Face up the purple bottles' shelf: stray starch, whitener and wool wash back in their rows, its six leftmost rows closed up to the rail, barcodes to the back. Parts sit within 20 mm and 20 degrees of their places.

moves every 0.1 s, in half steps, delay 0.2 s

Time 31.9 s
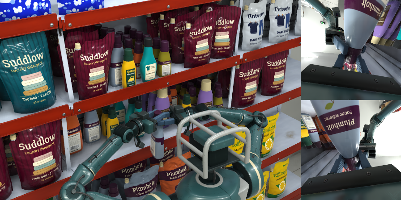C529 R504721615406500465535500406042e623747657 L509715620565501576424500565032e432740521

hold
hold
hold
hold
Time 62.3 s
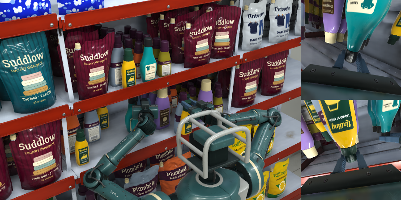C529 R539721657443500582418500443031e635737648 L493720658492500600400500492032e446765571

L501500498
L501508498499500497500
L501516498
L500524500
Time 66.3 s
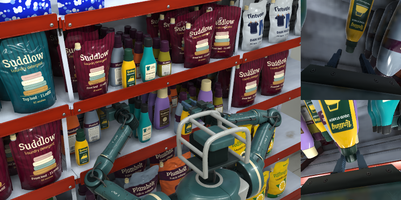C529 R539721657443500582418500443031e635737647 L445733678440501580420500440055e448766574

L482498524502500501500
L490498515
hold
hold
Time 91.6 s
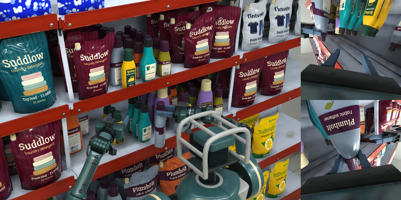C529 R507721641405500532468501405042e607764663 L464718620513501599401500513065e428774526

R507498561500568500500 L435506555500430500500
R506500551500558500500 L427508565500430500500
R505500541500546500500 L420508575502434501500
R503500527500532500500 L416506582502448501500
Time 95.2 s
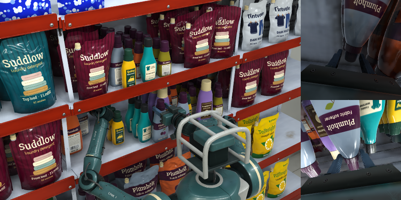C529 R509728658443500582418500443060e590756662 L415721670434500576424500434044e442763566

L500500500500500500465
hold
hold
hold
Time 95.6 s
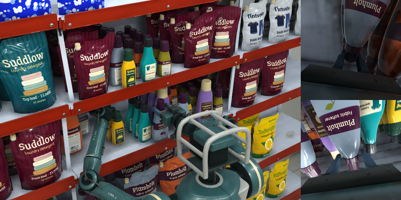C529 R509728658443500582418500443060e590756662 L415721670434500575425500434032e442763566

hold
L498500499
hold
hold
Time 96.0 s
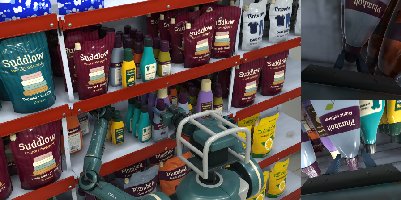C529 R509728658443500582418500443060e590756662 L415721670434500576424500434032e442763566

R507488488 L504488493
R515478476 L514476483e494482490
R525468468 L541464454
R535464467 L566464427
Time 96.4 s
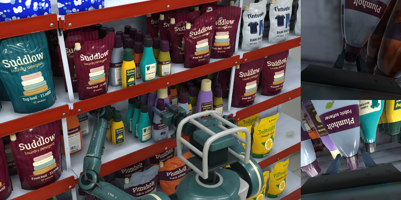C529 R510726656443501582418500443060e589754662 L416720668434501575425500434032e442762565

R552472481 L582476410
R572482501 L587486404
R597490524e597516506 L591494402e482498467
R611494534e626528499 L592494404e484490475
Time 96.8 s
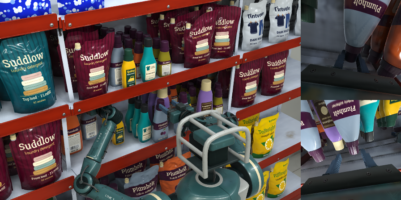C529 R521720652443500582418500443060e594751662 L431715650435500576424500435032e437762559

R605496533e624532491 L595496423500502500500e498484495
R586496527 L602496449500504500500e511478517
R557498518 L610498483502508501500
R535500510 L618498510502510501500
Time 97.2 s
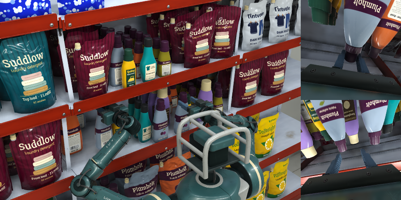C529 R542719659443500582418500443060e619757660 L451714633436501577423500436032e437759557

R517500507 L611498523500510500500
R505500503 L593496522500508500500
L565496515500506500500
L538498510502504501500
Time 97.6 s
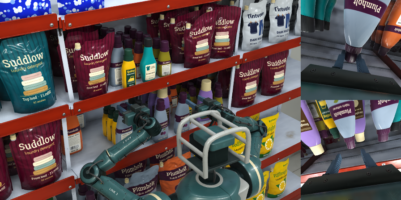C529 R547719661443500582418500443060e625759658 L474714636441500581419500441032e446754570

L519498503
L506498501
hold
hold
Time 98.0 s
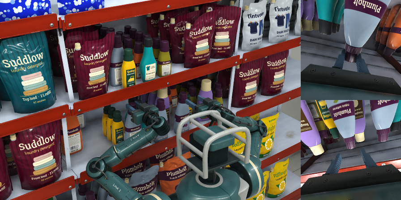C529 R547719661443500582418500443060e625759659 L479714638442500582418500442032e449753573

hold
L500508500500502500500e496502495
L500518500e490508492
L500526500499502502500
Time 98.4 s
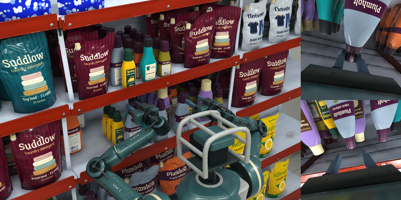C529 R547719661443500582418500443060e625759659 L479715638443500582418500443032e449753573

L500526500
L500522500
L500514500
hold
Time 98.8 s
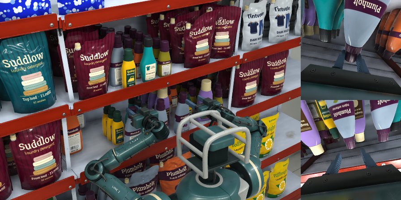C529 R547719661443500582418500443060e625759659 L479720638444500583417500444032e447756572

L502502501500500500531
L502502501
hold
hold
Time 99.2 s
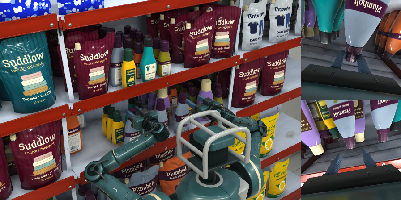C529 R547719661443500582418500443060e625759659 L479721638444500583417500444047e447757572

hold
hold
hold
hold
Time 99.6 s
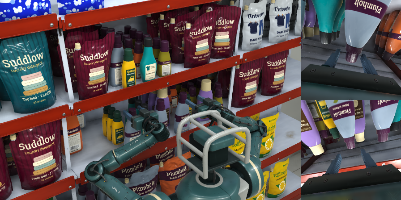C529 R547719661443500582418500443060e625759659 L479721638444500583417500444063e447757572

R494500494502494501500 L509500487
R485500485502484501500 L518500471
R473498471500470500500 L525500455e504482500
R459498459500456500510 L521498445500498500500e491434467
R447500448500444500500 L495498438500496500500e470428438
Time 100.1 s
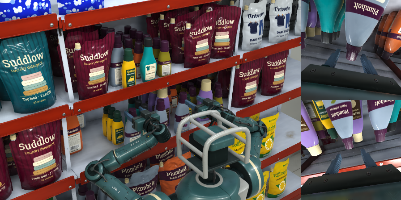C529 R545719658437500578422500437060e626761658 L482721634444500583417500444063e448755572

R440500439500436500500 L462500436501494498500e458454422
R437498436500434500500 L431502443499494497500e448476400
R437498436500432500500 L408500456498494499500e442488377
R439500432500432500500 L397500480498494499500e451514391
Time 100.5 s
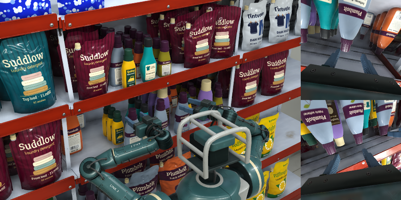C529 R533719647411500545455500411070e628768658 L479721621442499581419500442063e440744555

R441500433502432501500 L397500509e464534421
R442498436502432501500 L400500545500498500500e479540459
R444498437500434500500 L404500570500498500500e489542491
R447500439500438500500 L412502589500498500500e498532517
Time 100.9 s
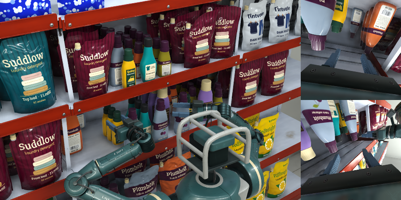C529 R521719633400500497503500400070e618775661 L457721619439500579421500439063e431749538

R451502443500442500500 L420500600e503522531
R460502453500450500500 L426498605e509512542
R468500462499462502500 L428500604e514508549
R480500475500474500500 L429500603e518506554
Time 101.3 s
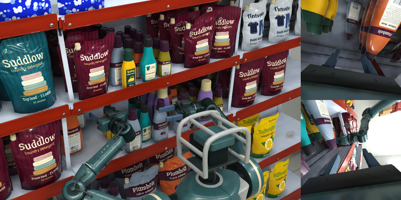C529 R510719620411500454546500411070e597780662 L439721639438501578422500438063e432754543

R488500484500484500500 L433500600e524500556
L442500589e524500552
L454498571e523496545
L469498547
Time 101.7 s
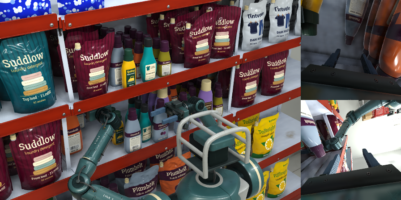C529 R506719615421499439561500421070e589782662 L424721660438501578422500438063e436755555

L484498530502500501500
R500500500 L494498515
hold
L502500501
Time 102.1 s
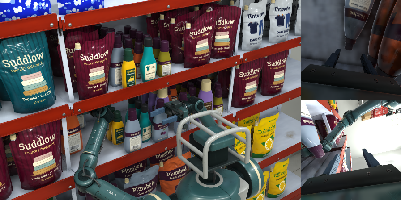C529 R506719615421499439561500421070e589782662 L417721669438500578422500438063e439754560

hold
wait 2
L501500503
hold
hold
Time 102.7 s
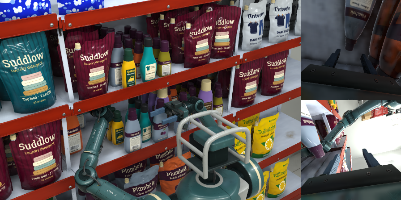C529 R506719615421499439561500421070e589782662 L417721670438500578422500438063e439754560

hold
L494500510
L484500525
L473500540
L468500549
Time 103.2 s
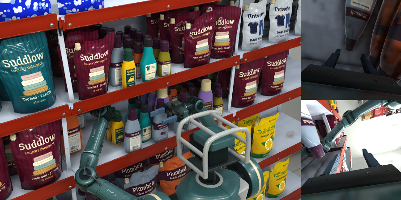C529 R506719615421499439561500421070e589782662 L417721671438500578422500438063e441754562

L470500545
L475498537
L483498523
L489498512
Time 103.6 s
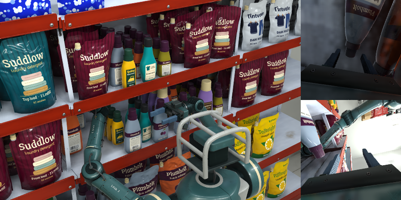C529 R506719615421499439561500421070e589782662 L410721681438500578422500438063e447752570

L494500506
hold
hold
L500500500501500498460
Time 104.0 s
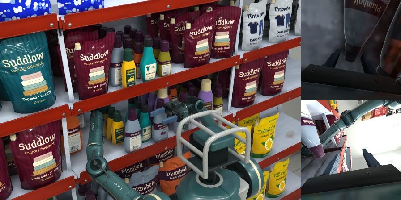C529 R506719615421499439561500421070e589782662 L408721684438500578422500438063e449751572

L498500499501500498460
L500500500500500500460
L500500500500500500460
L500500500500500500460
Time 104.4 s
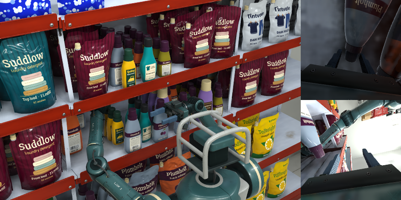C529 R506719615421499439561500421070e589782662 L408721684438500578422500438046e449751572

hold
hold
hold
L506488494
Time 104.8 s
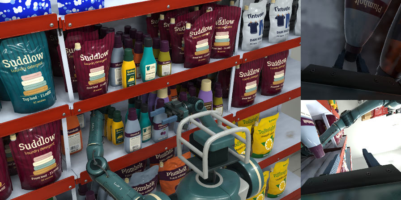C529 R506719615421499439561500421070e589782662 L408721684438500578422500438032e449751572

L514476483
L534464455e472488459
L553464424e455492441
L567474404e449502426
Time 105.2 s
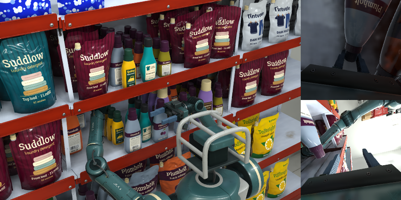C529 R506719615421499439561500421070e589782662 L410719681438501578422500438032e446750568

L574484395e455506429
L578492392e463504431
L578496392500502500500e470500435
L580496393500506500500e473502437
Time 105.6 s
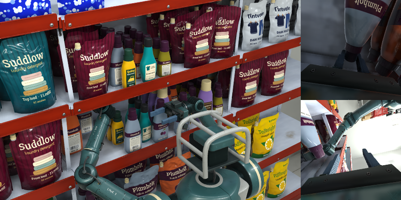C529 R506719615421499439561500421070e589782662 L425715661438501578422500438032e436751553

L585496396502512501500e478500437
L590496403502524501500
L596496414500538500500
L595496431500552500500
